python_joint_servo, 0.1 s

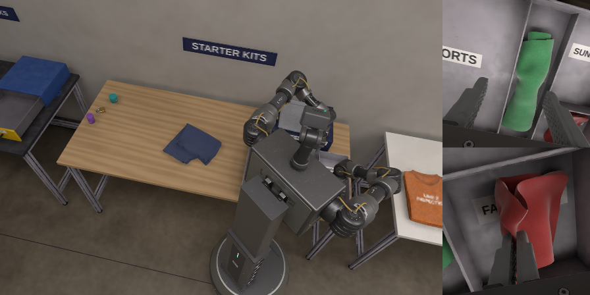R joints 78 2 -125 94 -61 -19 -38, 437 -92 58, 9 -11 -99, 65 -75 14, 4. L joints 95 21 -114 109 -67 -3 37, 469 160 211, 0 0 -100, 65 -76 0, 66. Torso joints 885. Base. Camera -633 -307 1681, 39 43 -81, 79 -62 5
right.servo_j([1.369, 0.043, -2.186, 1.634, -1.072, -0.330, -0.671])
right.gripper.move(0.004)
left.servo_j([1.657, 0.375, -1.993, 1.908, -1.172, -0.053, 0.643])
left.gripper.move(0.066)
torso.move(0.885)
base.move(0.000, 0.000, 0.000)

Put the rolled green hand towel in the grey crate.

right.servo_j([1.348, -0.008, -2.198, 1.609, -1.107, -0.353, -0.626])
right.gripper.move(0.006)
